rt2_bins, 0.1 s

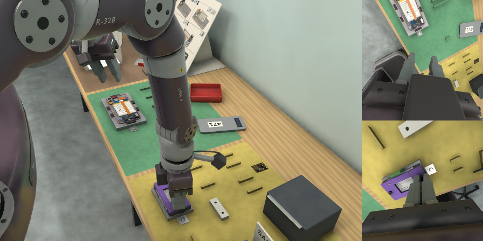R 408 -26 45, 2 1 -100, -27 -96 -1, 7. L 362 295 222, 30 11 -95, 79 -58 19, 33. Base. Camera 185 -504 674, 35 72 -60, 90 -43 0

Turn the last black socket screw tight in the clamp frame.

0 128 128 128 129 128 83 254 128 128 128 128 128 128 166 128 128 128
